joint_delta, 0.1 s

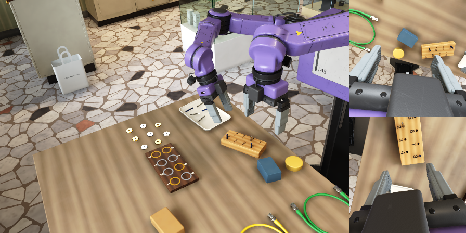R joints 104 50 81 94 90 99 82, 510 -163 105, -13 37 -92, 94 34 0, 67. L joints 140 1 36 62 9 -103 63, 568 69 236, 0 0 -100, 0 -100 0, 94. Torso joints 623. Camera 1116 541 778, -41 -70 -59, -81 57 -10

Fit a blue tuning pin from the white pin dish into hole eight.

R630557467593417622497508 L500500500500500501500500
